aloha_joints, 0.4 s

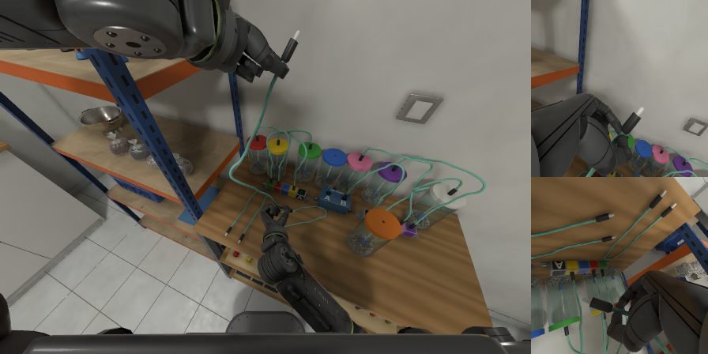R joints -5 9 -48 123 -52 -64 -72, 438 -57 188, 86 -50 8, 44 66 -61, 0, tips 15 30 90, 16 44 92, 6 37 55, -8 34 50, -18 34 45. L joints 138 39 -97 125 78 -55 136, 431 -28 576, 19 -79 -59, -97 -24 0, 0, tips 15 -30 91, 16 -44 92, 6 -38 53, -9 -37 47, -19 -36 42. Torso joints 854. Base. Head 0 49. Camera 131 0 672, 66 0 -75, 0 -100 0
[2.411, 0.679, -1.685, 2.179, 1.366, -0.962, 2.369, 0.00, 0.015, -0.030, 0.091, 0.016, -0.044, 0.092, 0.006, -0.038, 0.053, -0.009, -0.037, 0.047, -0.019, -0.036, 0.042, -0.082, 0.163, -0.839, 2.152, -0.901, -1.113, -1.261, 0.00, 0.015, 0.030, 0.090, 0.016, 0.044, 0.092, 0.006, 0.037, 0.055, -0.008, 0.034, 0.050, -0.018, 0.034, 0.045, 0.854, 0.000, 0.000, 0.000, -0.001, 0.849]

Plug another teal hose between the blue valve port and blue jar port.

[2.326, 0.746, -1.675, 2.148, 1.566, -0.859, 1.895, 0.00, 0.016, -0.042, 0.084, 0.018, -0.031, 0.084, 0.006, -0.038, 0.053, -0.009, -0.037, 0.047, -0.019, -0.036, 0.042, -0.082, 0.231, -0.779, 2.251, -0.778, -1.108, -1.283, 0.01, 0.018, 0.053, 0.074, 0.022, 0.022, 0.071, 0.006, 0.038, 0.052, -0.008, 0.035, 0.048, -0.018, 0.034, 0.044, 0.854, 0.000, 0.000, 0.000, 0.001, 0.848]
